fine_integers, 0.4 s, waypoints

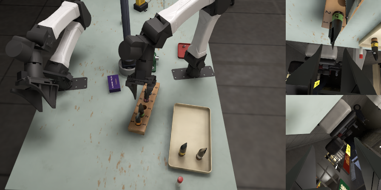R 271 -307 137, 90 1 -43, 26 79 56, 75. L 263 25 125, 59 -20 -78, 33 94 1, 40. Camera 722 -33 771, -59 8 -81, 13 99 1
27142,-30711,13701,6621,19360,4260,7500,26325,2538,12515,4171,24400,-1368,4019

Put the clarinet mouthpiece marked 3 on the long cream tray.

27142,-30708,13697,6619,19361,4260,7500,26710,1926,12170,4138,24317,-1454,3991
